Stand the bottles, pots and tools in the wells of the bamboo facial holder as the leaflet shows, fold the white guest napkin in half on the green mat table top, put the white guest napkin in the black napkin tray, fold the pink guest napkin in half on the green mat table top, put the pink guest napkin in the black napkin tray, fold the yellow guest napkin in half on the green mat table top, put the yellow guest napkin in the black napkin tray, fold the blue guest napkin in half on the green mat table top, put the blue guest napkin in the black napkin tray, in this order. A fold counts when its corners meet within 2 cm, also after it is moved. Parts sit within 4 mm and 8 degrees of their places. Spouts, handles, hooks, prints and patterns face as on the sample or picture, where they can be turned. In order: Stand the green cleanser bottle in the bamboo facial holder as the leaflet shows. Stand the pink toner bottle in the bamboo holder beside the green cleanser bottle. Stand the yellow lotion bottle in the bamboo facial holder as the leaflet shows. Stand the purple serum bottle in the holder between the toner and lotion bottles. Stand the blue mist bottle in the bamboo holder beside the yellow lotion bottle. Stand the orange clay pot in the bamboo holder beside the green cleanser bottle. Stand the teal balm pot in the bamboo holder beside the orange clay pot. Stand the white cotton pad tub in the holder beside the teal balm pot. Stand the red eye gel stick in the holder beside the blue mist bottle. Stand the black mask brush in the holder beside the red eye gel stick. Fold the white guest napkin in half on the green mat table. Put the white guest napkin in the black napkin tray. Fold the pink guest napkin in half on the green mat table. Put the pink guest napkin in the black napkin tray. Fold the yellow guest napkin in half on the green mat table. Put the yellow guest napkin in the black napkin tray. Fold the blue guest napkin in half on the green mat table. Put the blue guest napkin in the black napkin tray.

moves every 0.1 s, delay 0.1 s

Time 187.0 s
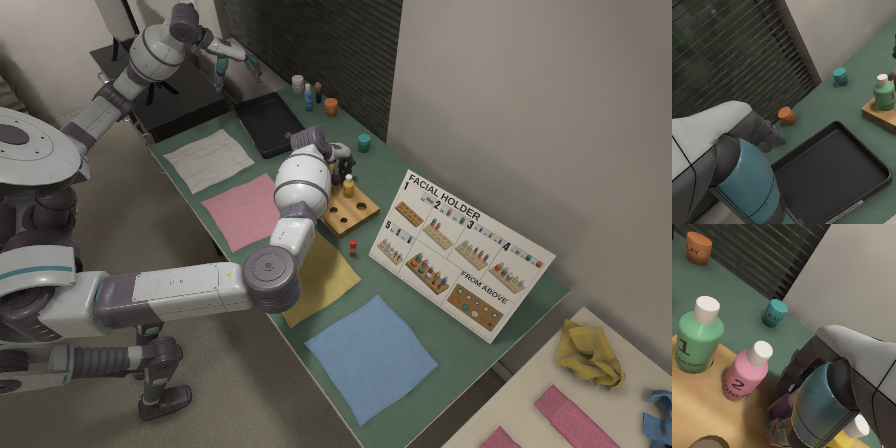C553 R496745493500600500575500566043t521525653i530588654m506589655e462689360 L414704562500600500409499459119t522514652i530370654m506370654e300718561

Rt501500500
hold
Rt500501500
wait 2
R500488500 L506501505500501500500t500497501i500503501m500503500
R500474500 L513502510t500494501i500506501m500507500
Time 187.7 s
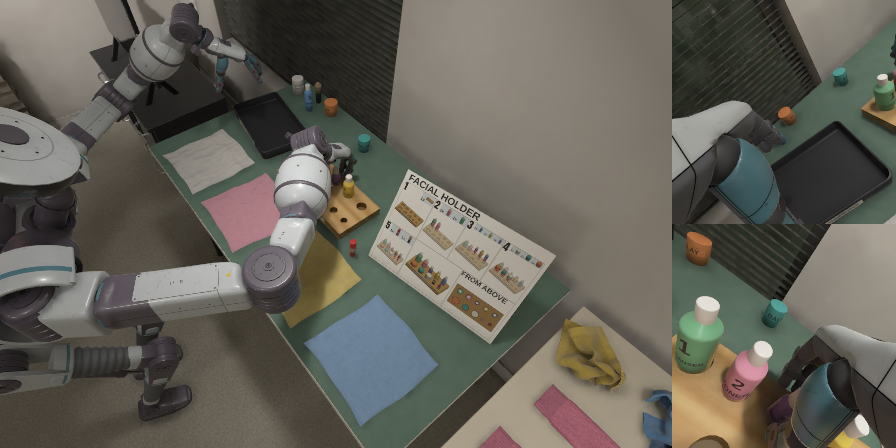C553 R496745493500600500575500566048t521524653i530592654m506592655e462689360 L414704562500600500409499459119t522514652i530370654m506370654e300718561

R501458500 L522503516500502500500t500491501i500509501m500510500
R500452498 L527503519500503500500t500490501i500510500m500511500
R498449489 L529503521500504500500t500489500i500510500m500511500
R495456477500501500500 L529503521501504499500t500489500i500510500m500511500
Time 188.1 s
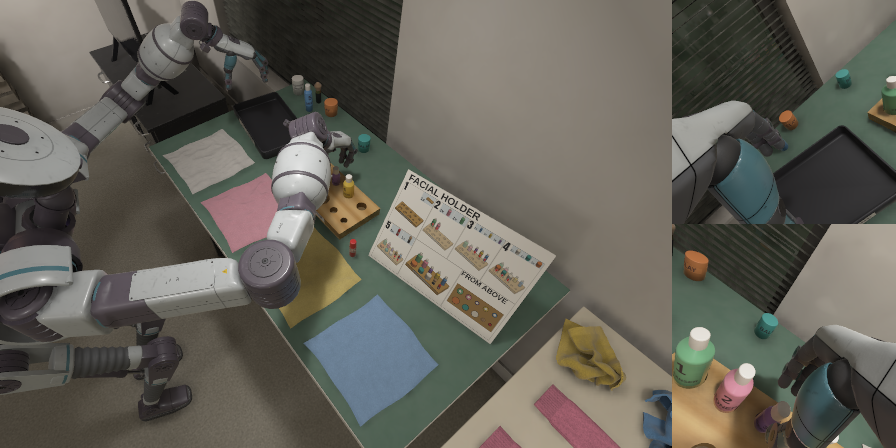C553 R496728493500600500575500566048t521524653i530592654m506592655e462680358 L424705569499600499407499463101t522503653i530382655m506381654e311720560

R493471462 L529503520501503499500t500490500i500510500m500511500
R490485451500501500500 L529503520501503500500t500490500i500511500m500511500
R490495445500501501500 L530504521501503500500t500489500i500511500m500511500
R491497444500502501500 L530504521501503499500t500490500i500511500m500511500
